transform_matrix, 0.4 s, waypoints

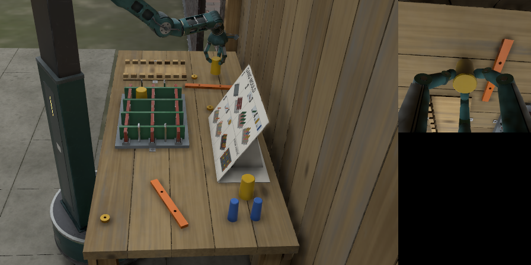R 651 -18 99, 1 0 -100, -84 -54 -1, 40, tips 0 -28 152, 25 15 152, -24 14 152. Base. Camera -591 -1558 1054, 49 65 -58, 82 -58 5
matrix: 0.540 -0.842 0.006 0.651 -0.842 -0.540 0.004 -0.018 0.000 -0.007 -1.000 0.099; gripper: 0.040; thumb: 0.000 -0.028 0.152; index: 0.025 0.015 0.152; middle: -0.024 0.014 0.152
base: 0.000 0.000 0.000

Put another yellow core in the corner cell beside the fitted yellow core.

matrix: 0.528 -0.849 0.002 0.572 -0.849 -0.528 0.002 -0.043 -0.001 -0.003 -1.000 0.159; gripper: 0.025; thumb: 0.000 -0.003 0.140; index: -0.004 -0.003 0.135; middle: 0.006 -0.003 0.135
